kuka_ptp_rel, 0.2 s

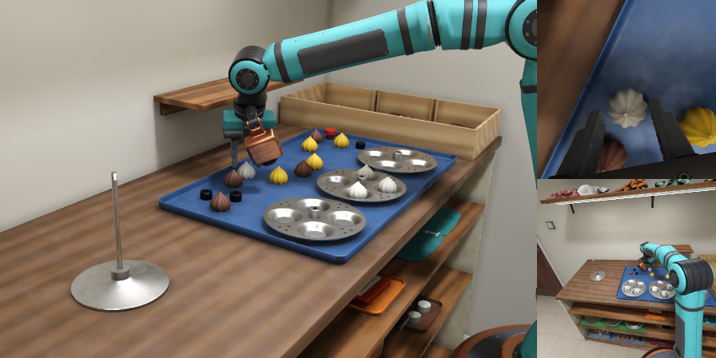R joints -30 13 95 -14 68 -106, 722 324 46, 19 -15 -97, -63 -78 0, 44. Camera -189 1239 492, 63 -69 -35, -73 -69 3

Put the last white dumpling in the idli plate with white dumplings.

PTP_REL {A1 0.09, A2 0.26, A3 0.61, A4 0.17, A5 -0.58, A6 0.05}
GRIP(41.3)
